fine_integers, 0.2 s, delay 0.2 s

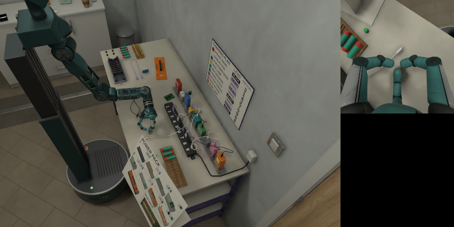R 406 -257 43, -26 -49 -83, -21 87 -45, 16, tips 0 -16 136, 14 8 135, -14 8 135. Base. Camera 221 -1145 1298, 22 60 -77, 94 -34 1
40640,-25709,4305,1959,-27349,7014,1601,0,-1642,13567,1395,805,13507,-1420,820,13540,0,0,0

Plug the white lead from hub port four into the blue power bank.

40064,-27777,3491,4618,-27159,532,1561,0,-1608,13676,1422,806,13685,-1410,799,13627,0,1,-4
